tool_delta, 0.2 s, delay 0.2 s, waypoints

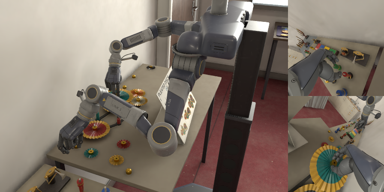R -138 743 1298, 0 100 0, -7 0 -100, 16, tips 15 30 124, 24 62 126, 6 61 125, -10 43 56, -22 42 51. L -274 732 863, 0 100 0, 83 0 56, 34, tips 15 -22 125, 24 -71 125, 7 -71 125, -10 -40 66, -21 -39 60. Base. Camera 1735, 0 50 86, 100 0 0

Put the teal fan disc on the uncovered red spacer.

R500499521500500500485t501512497i498492498m500494498r500500500l501498502 L501501499500500500499t500500500i500500500m500500500r500500500l500500499 B500500500
